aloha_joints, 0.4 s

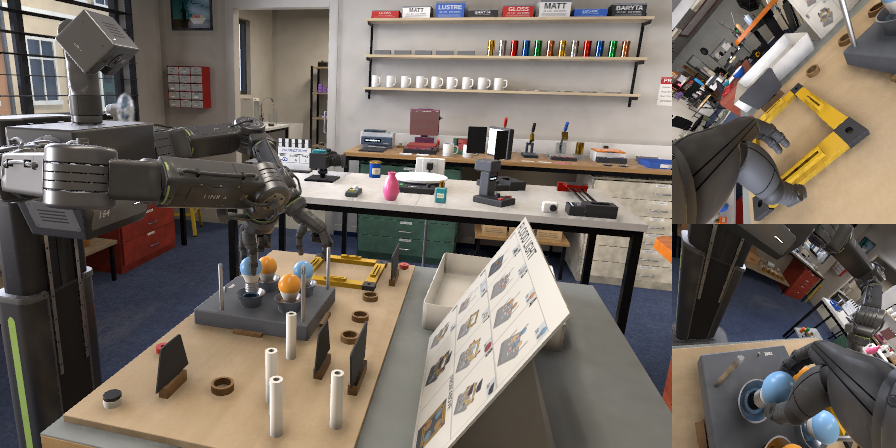R joints 99 35 -104 91 134 -71 -79, 466 -73 130, 0 0 -100, -56 83 0, 38, tips 12 14 105, 20 64 106, 5 65 105, -8 36 47, -18 35 43. L joints 104 65 -122 122 47 -54 73, 498 256 58, 0 0 -100, -100 1 0, 50, tips 12 -8 104, 20 -70 105, 5 -70 105, -8 -34 56, -18 -32 50. Torso joints 733. Base. Camera 859 -964 476, -23 94 -26, 97 25 3
[1.819, 1.141, -2.132, 2.126, 0.819, -0.936, 1.277, 0.62, 0.012, -0.008, 0.104, 0.020, -0.070, 0.105, 0.005, -0.070, 0.105, -0.008, -0.034, 0.056, -0.018, -0.032, 0.050, 1.727, 0.614, -1.808, 1.584, 2.333, -1.243, -1.378, 0.47, 0.012, 0.014, 0.105, 0.020, 0.064, 0.106, 0.005, 0.065, 0.105, -0.008, 0.036, 0.047, -0.018, 0.035, 0.043, 0.733, 0.000, 0.000, 0.000]

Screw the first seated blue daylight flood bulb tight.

[1.818, 1.138, -2.130, 2.126, 0.819, -0.938, 1.280, 0.61, 0.013, -0.008, 0.105, 0.020, -0.070, 0.105, 0.005, -0.070, 0.105, -0.008, -0.034, 0.055, -0.018, -0.032, 0.050, 1.725, 0.619, -1.808, 1.587, 2.332, -1.244, -1.381, 0.28, 0.014, 0.030, 0.102, 0.020, 0.056, 0.104, 0.005, 0.058, 0.104, -0.008, 0.035, 0.048, -0.018, 0.035, 0.043, 0.733, 0.000, 0.000, 0.000]
